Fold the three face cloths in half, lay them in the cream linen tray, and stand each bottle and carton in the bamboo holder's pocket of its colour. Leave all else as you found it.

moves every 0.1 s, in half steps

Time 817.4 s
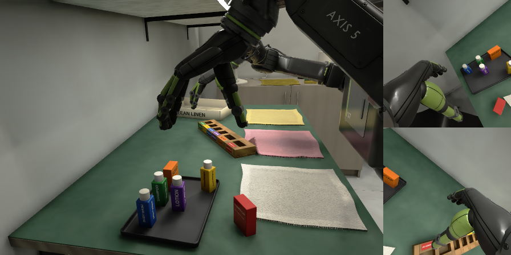C519 R512554452501600500403501523096t515488623i521606624m504606625r487607622l472604602e569526512 L502535351501600500597499476096t515512623i521394624m504394625r487393622l472396602e569534305

R502498502 L502498502
R504498501
R504500499498500500500
R507506495494500497500 L504496501
R512510490489498492500e501504504
R515514487486498489500e501504504
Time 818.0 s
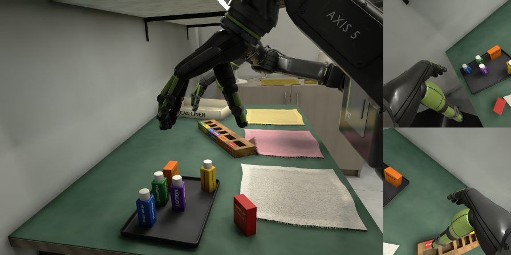C519 R513555450504600496403505523096t515488623i521606624m504606625r487607622l472604602e569526513 L502535351501600500597499476096t515512623i521394624m504394625r487393622l472396602e569534305

R520518483482500488500e502510509
R525522478477500483500e502510509
R530522473473500481500e502510509
R535520468470500478500e502516511
R539520465466502475500e504520513
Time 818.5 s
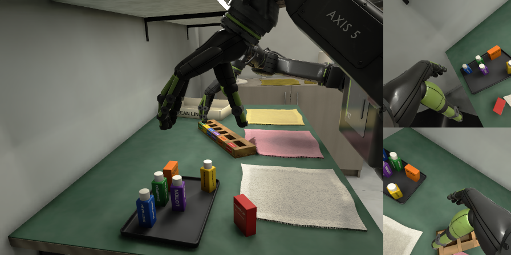C519 R520561442520595475405525519096t515488623i521606624m504606625r487607622l472604602e570529516 L503535351501600500597499476096t515512623i521394624m504394625r487393622l472396602e569534305

R544516462461504470500e505520515
R549510459458506465500e505522515
R553502457457508461500e507518516
R555496458453510456500e509522518
R555484458452514454500e509524518
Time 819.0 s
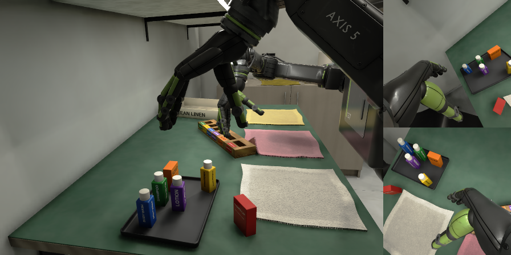C519 R534563429544567440421560509096t515488623i521606624m504606625r487607622l472604602e572535520 L503535351501600500597499476096t515512623i521394624m504394625r487393622l472396602e569534305

R553472459451516450500e510530520
R548464464450518443500e512530521
R538452471449522439500e514526521
R529444477450524433500e514530523
R519436485449526429500e516530521
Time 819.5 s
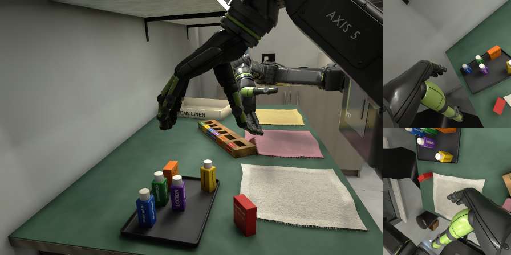C519 R545549419549505413463591484096t515488623i521606624m504606625r487607622l472604602e576542526 L503535351501600500597499476096t515512623i521394624m504394625r487393622l472396602e569534305

R505432495450526423500e520530524
R489430504451528417500e520530522
R468422510452534411500e517528518
R443414509452540409500e510518510
R427414510454542410500e507506507
